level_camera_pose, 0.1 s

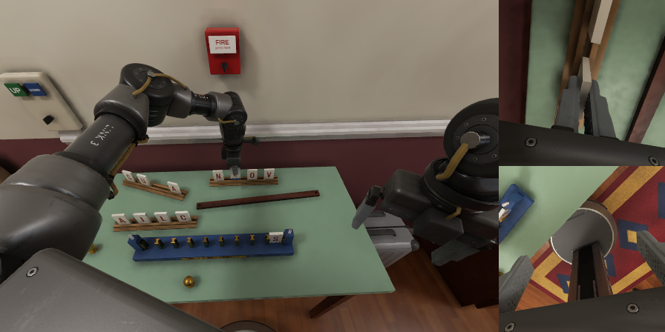R 243 318 143, 0 100 0, 86 0 -50, 110. L -59 583 544, 0 100 0, 3 0 -100, 7. Head 20 45. Camera 653, 0 72 70, 100 0 0
R561580286500600500586500450110 L485646386500600500503500400007 E500500

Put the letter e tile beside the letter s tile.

R561579286 L487639379500600500503500400000
